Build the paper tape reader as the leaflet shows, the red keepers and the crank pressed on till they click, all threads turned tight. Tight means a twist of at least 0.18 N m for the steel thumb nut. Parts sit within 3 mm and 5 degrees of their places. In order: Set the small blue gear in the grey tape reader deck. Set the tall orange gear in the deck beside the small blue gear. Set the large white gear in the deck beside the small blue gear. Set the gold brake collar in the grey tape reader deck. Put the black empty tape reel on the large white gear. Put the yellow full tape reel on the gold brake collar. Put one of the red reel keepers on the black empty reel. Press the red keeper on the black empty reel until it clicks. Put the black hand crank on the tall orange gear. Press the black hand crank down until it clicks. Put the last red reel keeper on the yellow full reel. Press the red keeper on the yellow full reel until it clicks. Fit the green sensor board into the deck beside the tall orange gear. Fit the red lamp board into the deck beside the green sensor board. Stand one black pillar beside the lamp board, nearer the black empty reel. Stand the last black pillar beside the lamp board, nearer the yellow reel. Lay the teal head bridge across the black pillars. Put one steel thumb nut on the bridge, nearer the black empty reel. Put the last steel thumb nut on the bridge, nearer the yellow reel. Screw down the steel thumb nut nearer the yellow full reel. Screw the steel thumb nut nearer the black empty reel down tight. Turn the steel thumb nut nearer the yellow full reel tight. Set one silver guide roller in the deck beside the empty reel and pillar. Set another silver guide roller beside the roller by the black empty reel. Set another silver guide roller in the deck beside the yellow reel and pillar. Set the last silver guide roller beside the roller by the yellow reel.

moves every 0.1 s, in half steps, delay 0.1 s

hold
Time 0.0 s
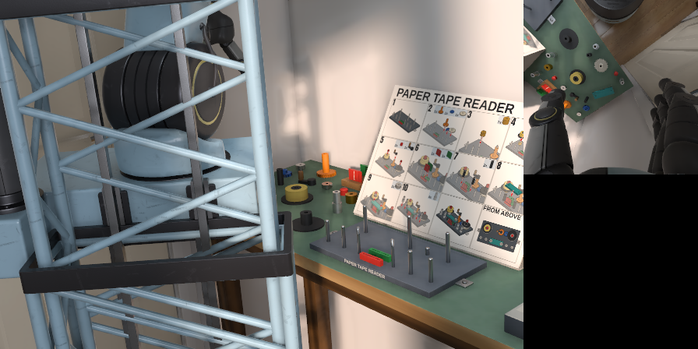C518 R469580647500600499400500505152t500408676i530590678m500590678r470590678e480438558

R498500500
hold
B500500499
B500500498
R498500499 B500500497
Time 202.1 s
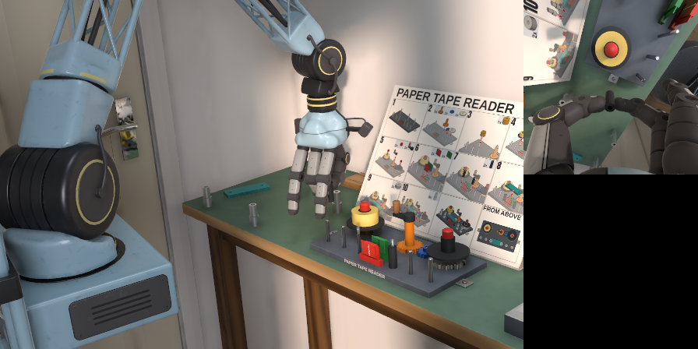C518 R525629602500600501444501417010t500481657i530594676m500514660r470596676e453479561

R532492391498522500500
R530494391498514500500e520482456
R527496396498506500500e522484455
R523502418e521490468
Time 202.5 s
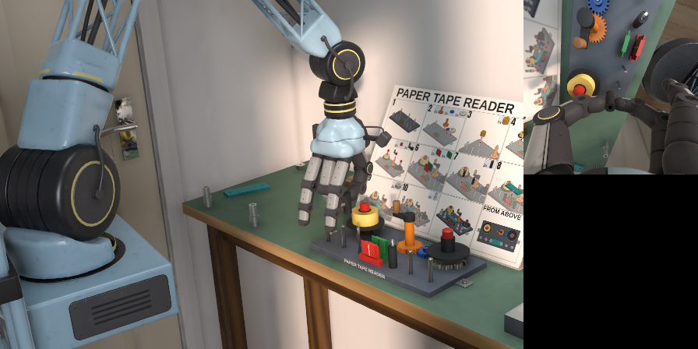C518 R532628579500600500434500425010t500481657i530594676m500514660r470596676e456474552

R515508445
R506510474
R502504491
hold
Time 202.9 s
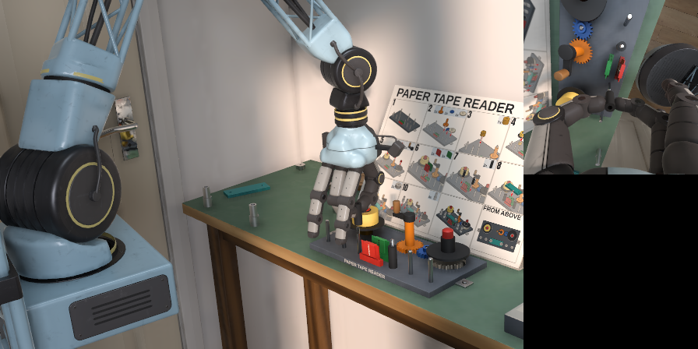C518 R534629569499600500434500425010t500481657i530594676m500514660r470596676e460473547

hold
R501504504496500501500
R500506506494500501500
R500508506
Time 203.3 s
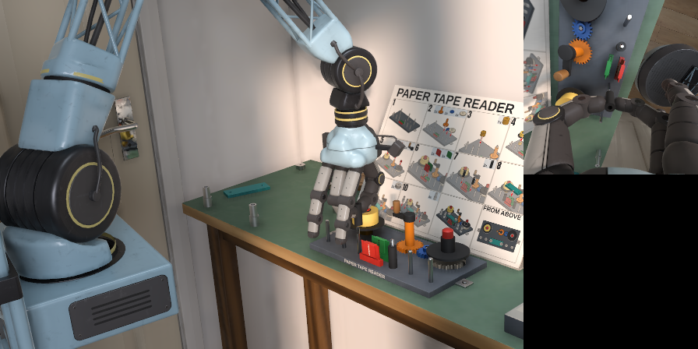C518 R534629569499600498434498425010t500481657i530594676m500514660r470596676e460473548

R499508502
R500510498
R500512500
R500518500
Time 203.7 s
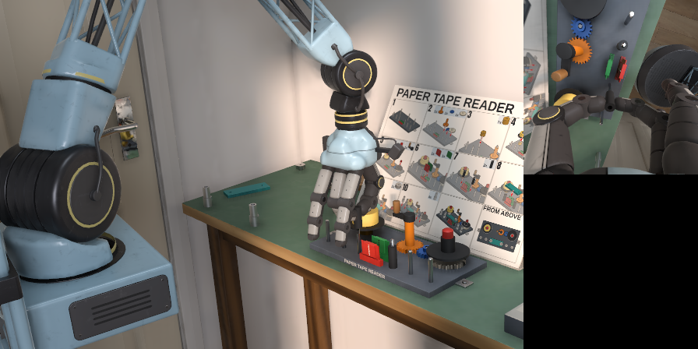C518 R534631570499600497434497425010t500481657i530594676m500514660r470596676e461475550

R500528500
R500546500
R500558500
R500552498
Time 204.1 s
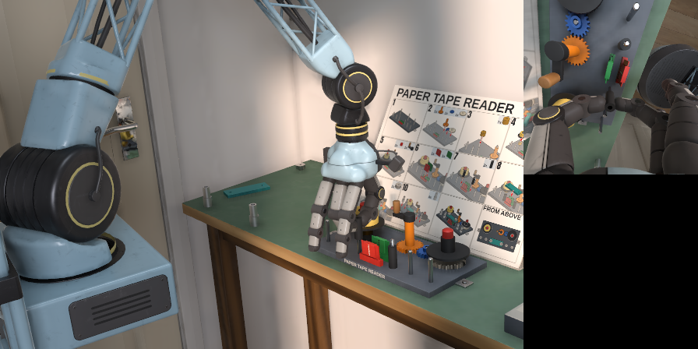C518 R534638570499600497434497425010t500481657i530594676m500514660r470596676e464478553

R500532498
R498512500
R500504500
hold
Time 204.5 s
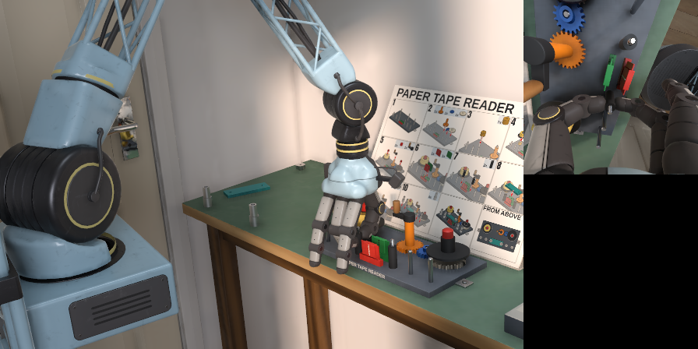C518 R534645570499600497434497425010t500481657i530594676m500514660r470596676e468481556

hold
Rt500503499m500494497r500499500
Rt500501500m500498499
Rt500499500m500501500r500501500
Rr500501500
